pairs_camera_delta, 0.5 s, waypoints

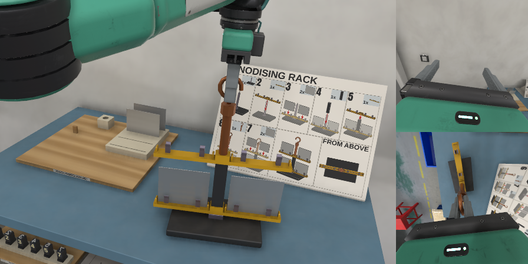R 60 -70 630, -7 89 45, 10 -45 89, 9. L -1175 -636 596, 41 -33 85, 91 26 -34, 110. Base. Camera 529, 7 -89 -46

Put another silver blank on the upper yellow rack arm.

R: position x=-1 y=-10 z=-5 rotation rx=-0.6 ry=+0.6 rz=+0.2 grip=+24 | L: position x=+0 y=+0 z=+0 rotation rx=+0.0 ry=+0.0 rz=-0.1 | base forward=+0 left=+0 turn_left=+0.0
